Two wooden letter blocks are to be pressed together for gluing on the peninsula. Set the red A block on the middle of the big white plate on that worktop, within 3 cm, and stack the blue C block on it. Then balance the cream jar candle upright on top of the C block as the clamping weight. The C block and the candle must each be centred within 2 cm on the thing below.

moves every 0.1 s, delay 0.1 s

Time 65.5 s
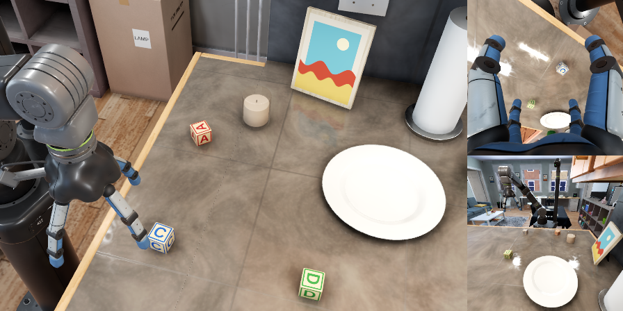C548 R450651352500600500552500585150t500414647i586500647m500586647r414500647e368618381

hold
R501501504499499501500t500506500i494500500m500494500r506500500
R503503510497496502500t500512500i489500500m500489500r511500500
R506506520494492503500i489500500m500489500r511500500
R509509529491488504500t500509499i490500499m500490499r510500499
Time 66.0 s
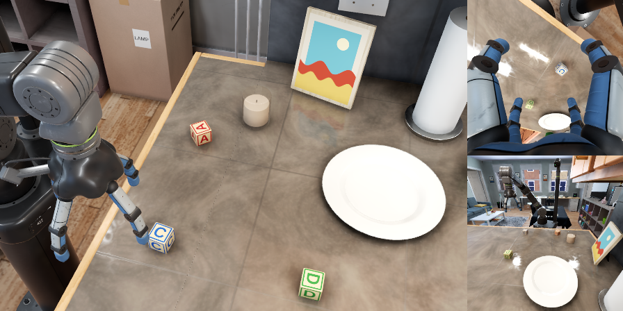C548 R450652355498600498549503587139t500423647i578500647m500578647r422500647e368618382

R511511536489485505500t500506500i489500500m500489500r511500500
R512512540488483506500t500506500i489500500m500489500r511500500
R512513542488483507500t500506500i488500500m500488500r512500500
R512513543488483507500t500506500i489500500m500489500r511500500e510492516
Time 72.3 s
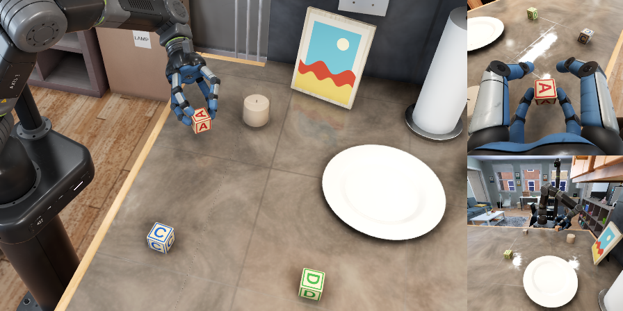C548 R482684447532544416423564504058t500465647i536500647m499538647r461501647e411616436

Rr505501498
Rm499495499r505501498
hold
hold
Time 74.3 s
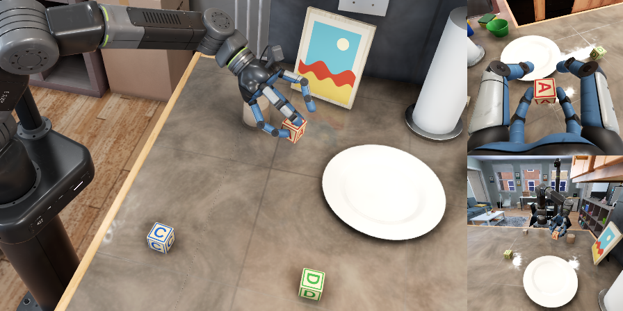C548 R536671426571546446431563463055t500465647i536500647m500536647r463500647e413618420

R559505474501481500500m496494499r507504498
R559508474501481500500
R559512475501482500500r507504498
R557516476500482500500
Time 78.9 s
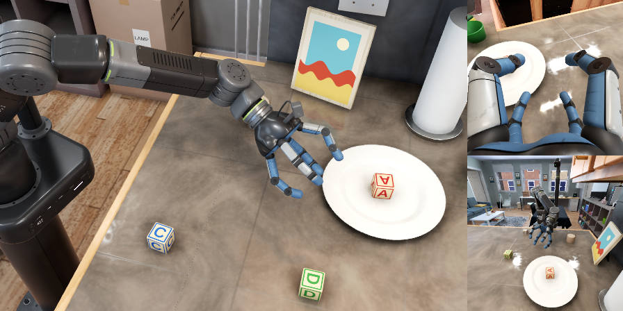C548 R536681397565546439428563470089t500447647i553500647m500553647r447500647e412620413

R443502489499523500500
R444502489499524500500
R444502489500524500500
R444502489500524501500
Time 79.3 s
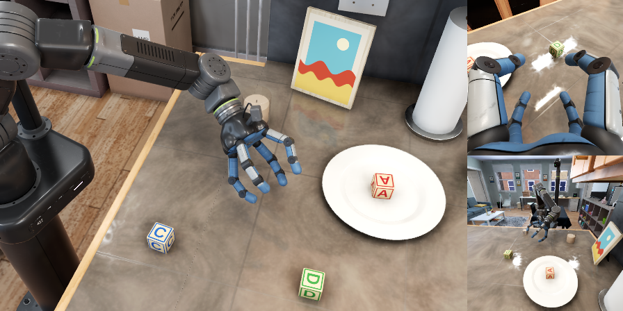C548 R517682393548544425423563488089t500447647i553500647m500553647r447500647e407616416

R444502489500523501500
R444502489500523501500
R444502489500523500500
R444502488500524500500
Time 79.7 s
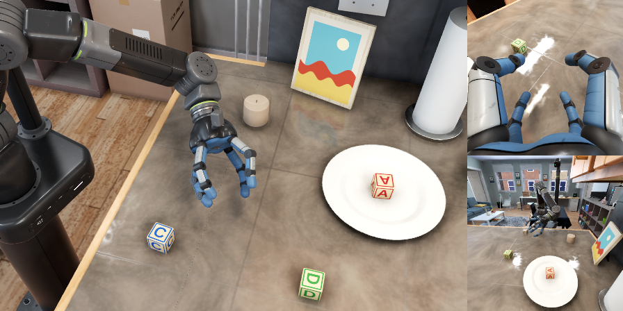C548 R493682387522544413424564513089t500447647i553500647m500553647r447500647e401612419

R446502488500523501500
R449503489500522501500
R458502492500518501500
R469501494500513500500
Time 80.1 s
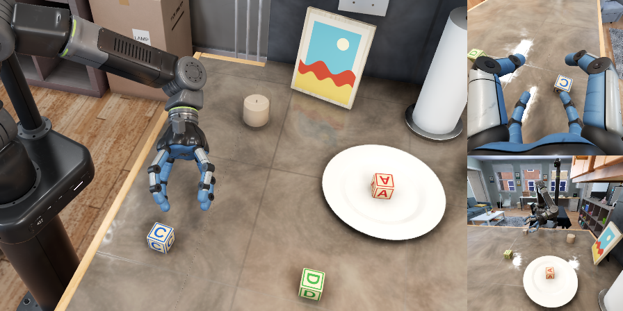C548 R475683383500544410430564531089t500447647i553500647m500553647r447500647e398610419

R483501497501507500500
R493501499
R499501500500501501500
R500500500
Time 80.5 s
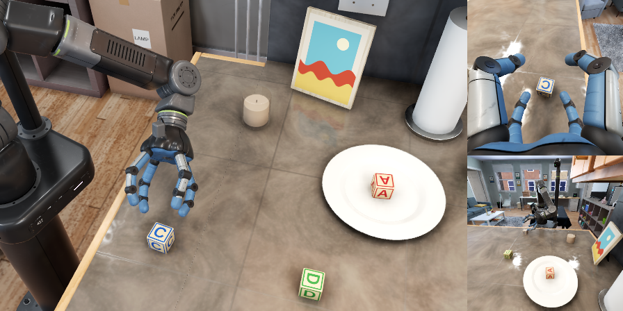C548 R466683382489544411434564540089t500447647i553500647m500553647r447500647e396609420

hold
hold
R500506497
R499513492
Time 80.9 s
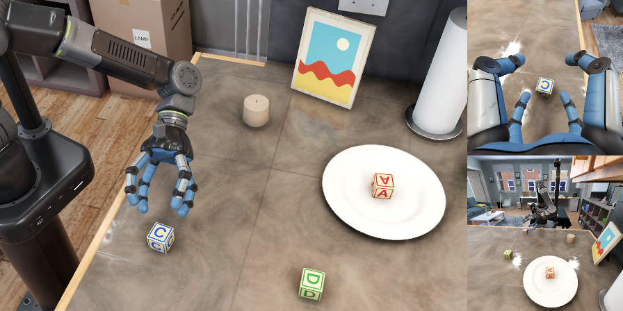C548 R466683382489544411434564539089t500447647i553500647m500553647r447500647e396609420

R498523486
R498528484
R498527485
R499520488e508506489
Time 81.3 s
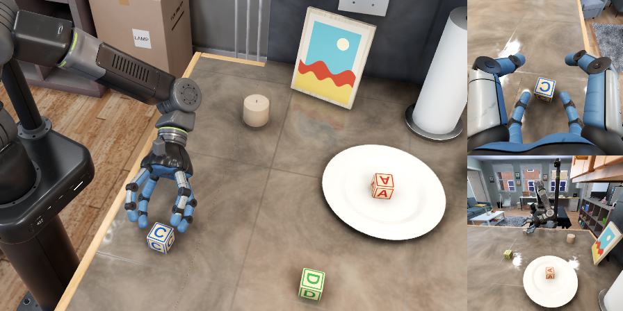C548 R465693376488543411434564540089t500447647i553500647m500553647r447500647e400611417

R499512493
hold
hold
Rt500502500i498500500m500498500r502500500
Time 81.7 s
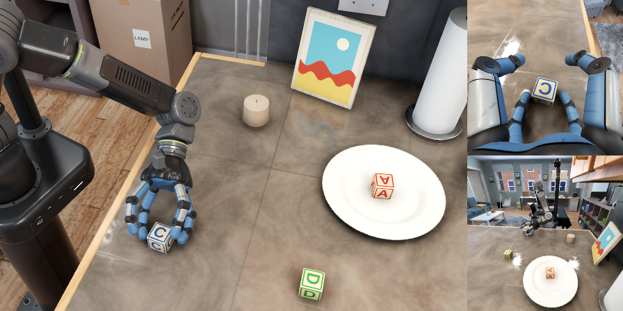C548 R465696374489543411434564539089t500447647i553500647m500553647r447500647e402612415

Rt500507500i493500500m500493500r507500500
Rt500512500i488500500m500488500r512500500
Rt500512500i488500500m500488500r512500500
Rt500511500i488500500m500488500r512500500
Rt500505499i492500499m500492499r508500499
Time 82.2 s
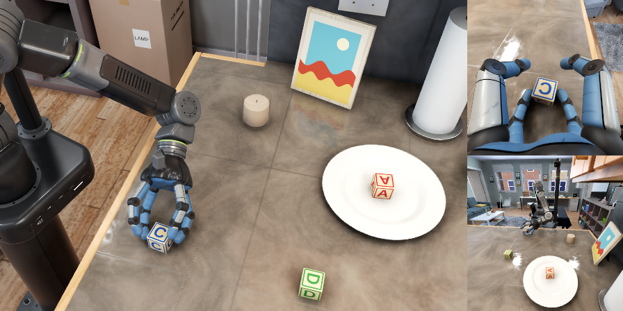C548 R465696374489544411434564539064t500460647i541500647m500540647r459500647e401612415

Rt500501500i499500500m500499500r501500500
Rt500502499i498500499m500497499r503500499
Rt500510497i486500496m499485496r515501496
Rt500518494i474500491m499474491r526501491
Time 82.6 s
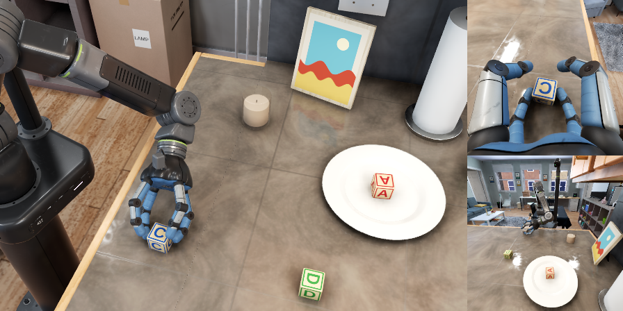C548 R465696374489544411434564539059t500463646i537500646m501538646r462499646e401612415

Rt500519493i472500489m499470488r530501488
Rt500493503i509500504m496503502r497504502
Ri520500507m491508503r492508503
Ri525502508m490509503r490510504
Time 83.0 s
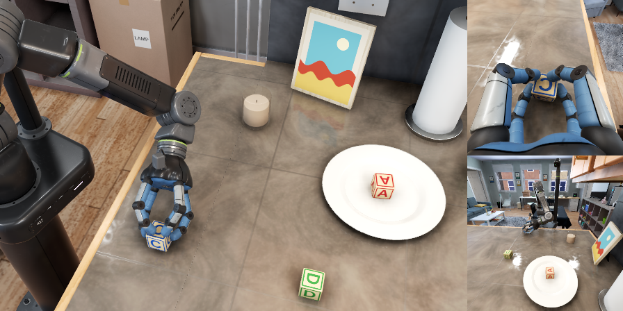C548 R465696374489544411434564539041t500474643i521499642m506531646r469494645e401612415

Ri511501503m493505501r495507502
Ri502500500m495501500r498505500
hold
Rm497498499r502503499
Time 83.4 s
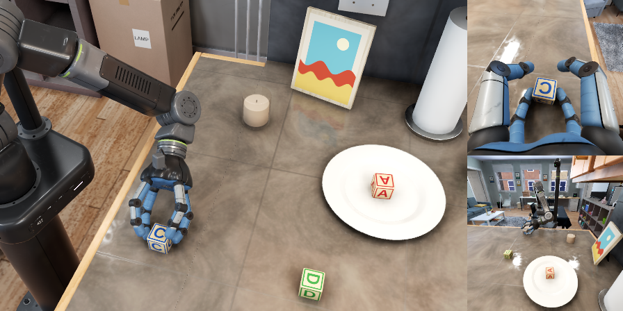C548 R465695374489543411434564539058t500465647i537500647m499539648r460501648e401612415

R500500500
R500496500m498497499r504502499
R500490500m499496499
R500481500r505501499
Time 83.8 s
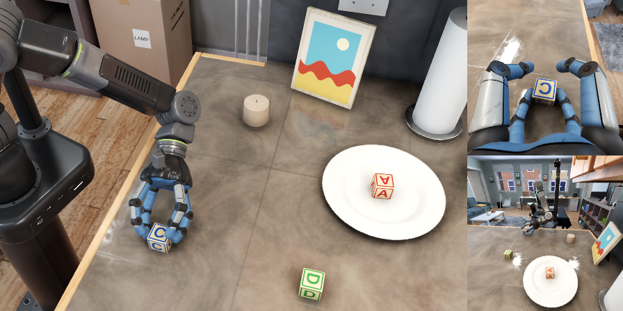C548 R465695374489544411434563539059t500464647i536500647m498539647r460502647e401612415

R500475500m499495499r506501499
R500475500m499494499
R500480500m499494499r506501499
R500488500m499493499r506501499
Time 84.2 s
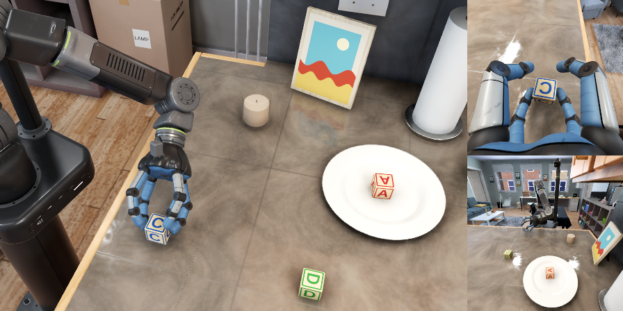C548 R465686374489544411434563540057t500464647i536500647m500538647r462500647e396609417

Rr506501498
Rm498494498r506501498
Rr506502498
Rm497494498
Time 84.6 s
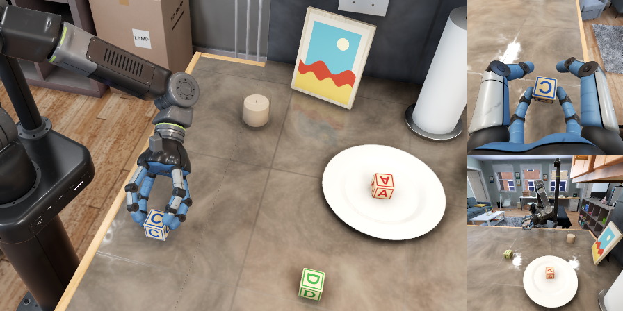C548 R465684374489544411434564539055t500464647i536500647m501536647r464499646e395609418

hold
R502499500m496495499r506504499
R509498502500497500500
R518497505501493500500
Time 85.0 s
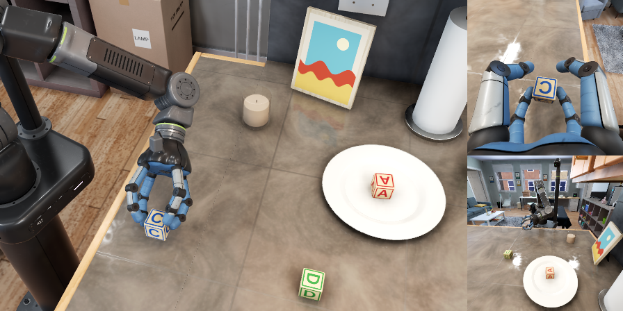C548 R466684374489544411434564539055t500464647i536500647m501536647r464499646e396609418

R532495510501487500500
R543493513501482500500m495494499r506505499
R551491515500479500500
R554491516500478500500m495494498
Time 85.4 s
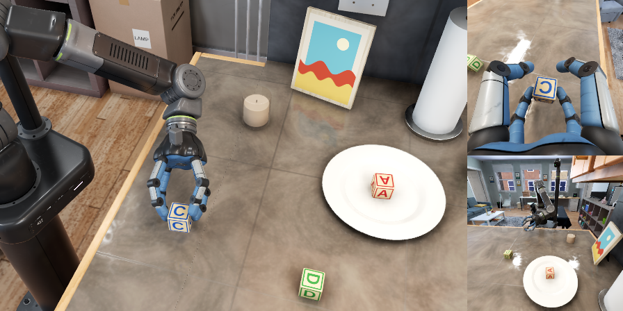C548 R481682379507544411427563526056t500464647i536500647m501537647r464499647e398610418

R555492516500477500500m495493498
R555492516500477500500r506505498
R555492516500477500500
R556493516501477500500m494493498
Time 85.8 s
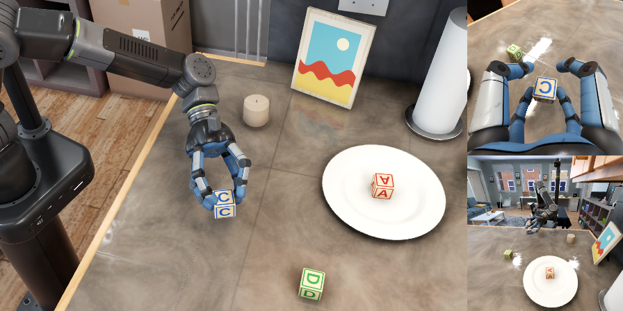C548 R499679384529545415422563507056t500464647i536500647m501536647r464499647e401612417

R556494515501477500500
R555494515501477500500r507505498
R555495515500477500500
R555494515500477500500
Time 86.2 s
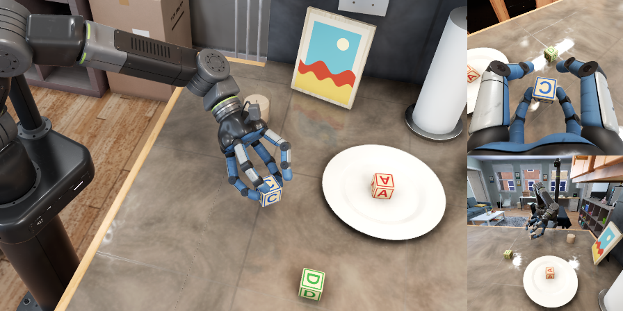C548 R521677390551546427423562485056t500464647i536500647m500536647r463500647e405614415

R556496515500476500500m494492498
R556495515501476500500
R556496514501477500500r508505498
R556496514501477500500
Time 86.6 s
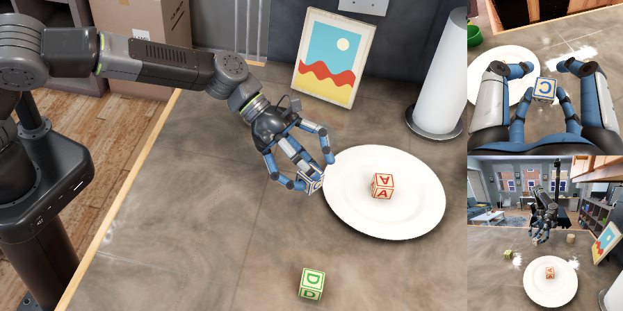C548 R542675396570546445430562464056t500464647i536500647m500536647r463499647e412619412

R556497514501477500500m494492497r508506497
R557498515501477500500
R557499514501477499500r509506497
R556502514501477499500m494491498
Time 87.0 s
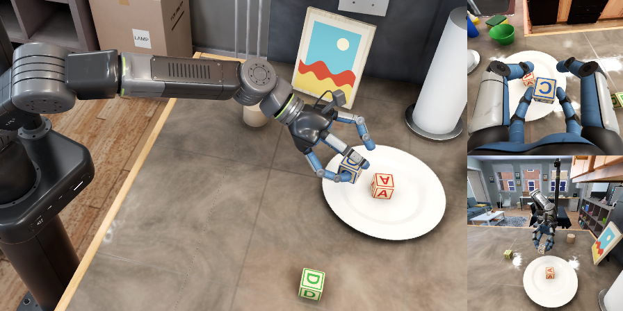C548 R563674402582548468443562446056t500464647i536500647m500536646r464500646e421630407

R550508511500479499500
R541515509500483499500r509506498
R525524504500490499500
R511527502m494491497
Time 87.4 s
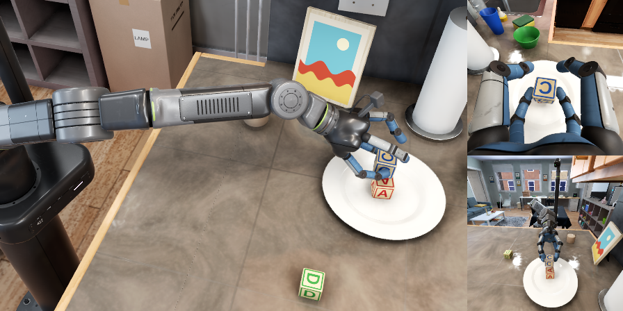C548 R581678407587547489458562434056t500464647i536500647m500536647r464500646e434649405

R502522499
R500515500
R500507499m494491497r510507498
hold
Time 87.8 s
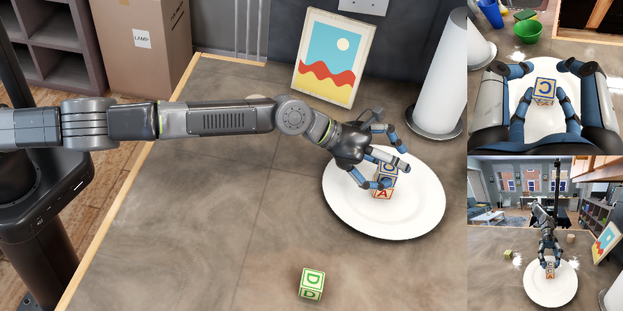C548 R582685407588547490459562433055t500464647i536500647m500536647r464499647e436654405

hold
R500501500
Rm493491497
R500500500t500496500i503500500m492495498r504507498
R501499500t500499500i500501500m492493498r507507498
R502498500t500494500i505500500m492499498r501508498
R502497500t500498500i502500500m492497498
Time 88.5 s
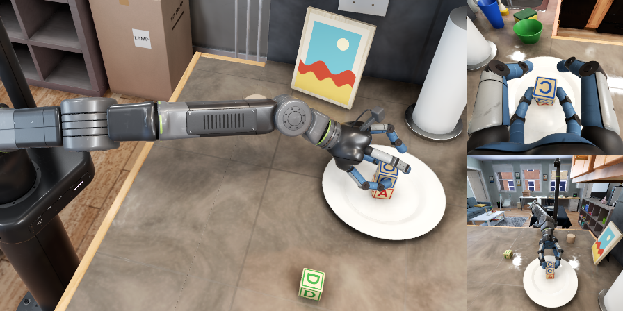C548 R582685407588547490459562433058t500462647i537500647m500536646r464500647e436654405

R502496500t500495500i506500500m492502498r498507498
R502497500t500496500i504500500m494501499r498506499
R502497500t500495500i506500500m495504499r496504499
R502497500t500491500i509500500m497509500r491503500
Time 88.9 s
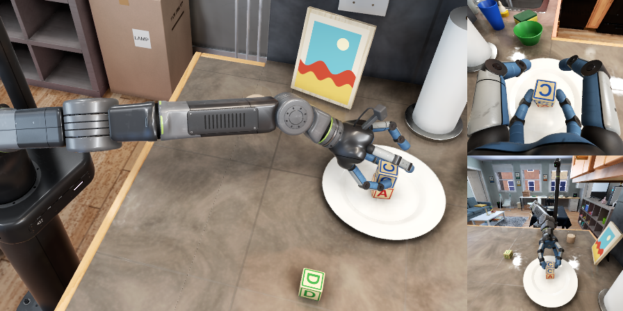C548 R583684407588547490459562433067t500458647i542500647m496541646r459503646e437655406

Ri508500500m498510500r490502500
Rm498510500r490501500
Rm505504501r496496501
Rm506501501r499494501
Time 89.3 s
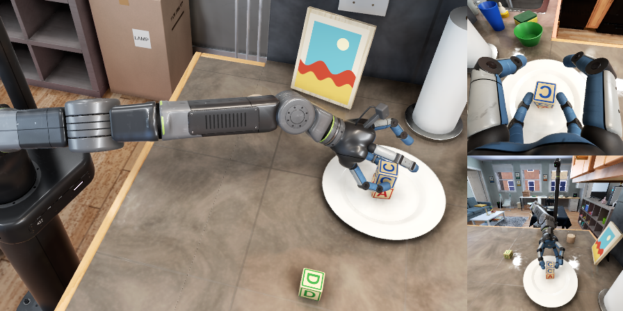C548 R583683407588547490459562433085t500449647i550500647m494550646r449506646e437655406

hold
hold
R499495500
R497487500
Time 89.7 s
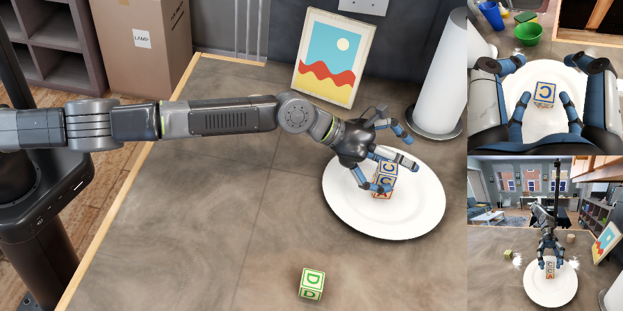C548 R583683407588547490459562433086t500449647i551500647m499552647r448500647e437655406

R492476502
R487468505i501500500
R479468512500501499500t500494500i507500500m500506500r494500500
R471478521500502499500t500488500i512500500m500511500r489500500
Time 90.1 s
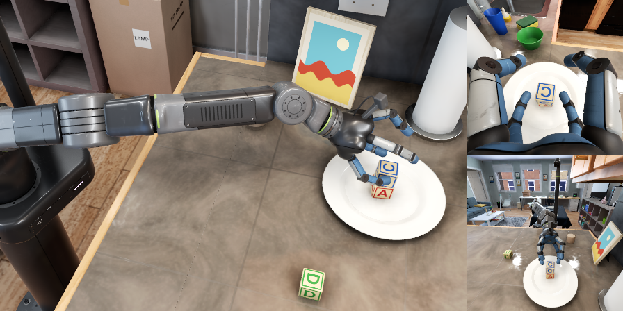C548 R580674409588546490460562433086t500449647i551500647m500552647r448500647e433648405

R463489530500503498500t500484500i517500500m500516500r484500500
R457496535499503498500t500482500i518500500m500518500r482500500
R454499538499503497500i514500500m500514500r486500500e465453514
R452500539500504497500t500492500
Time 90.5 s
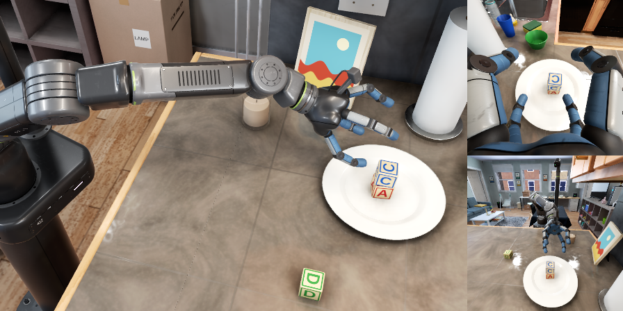C548 R569669418589544487459563434117t500433647i567500647m500566647r434500647e424633406

R453501539500504497500
R453500539500504497500
R453500539500504498500
R453499540500504498500
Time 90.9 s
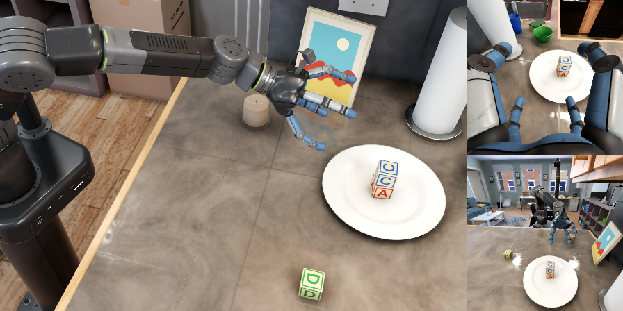C548 R551669432590540483459564435133t500425647i574500647m500574647r426500647e412619413

R453500540500504497500
R454500539499504497500
R454499540499503497500
R454499539499504497500
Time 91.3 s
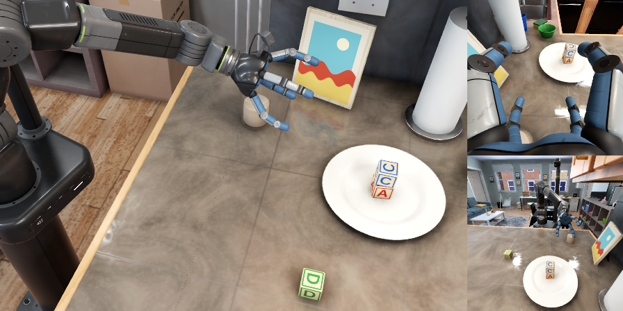C548 R531669448591536478459566437133t500425647i575500647m500574647r426500647e400610422

R454499538500504497500
R457499536500504498500
R463499531500503498500
R472500524499502499500
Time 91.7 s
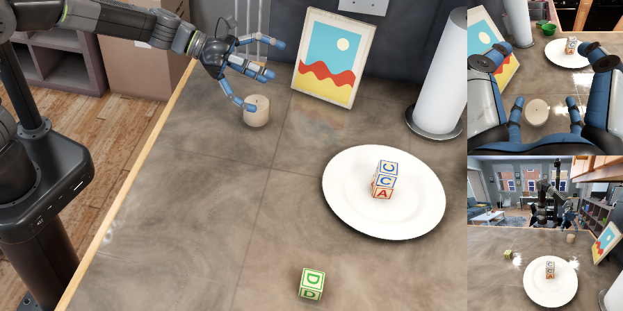C548 R515668462591532474458567439133t500425647i575500647m500574647r426500647e393607429

R482500515
hold
hold
hold
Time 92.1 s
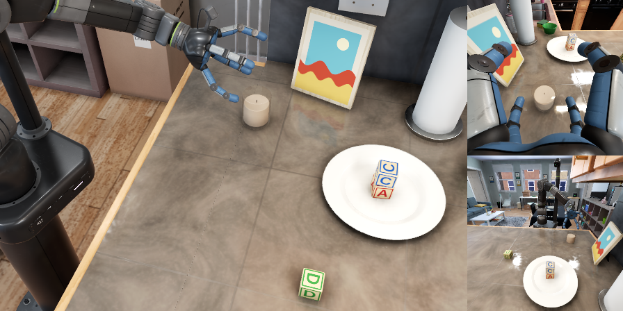C548 R508668467591531472458567439133t500425647i575500647m500574647r426500647e391606430

R503506499
R506513498
R511522497e525510493
R513527497500500499500
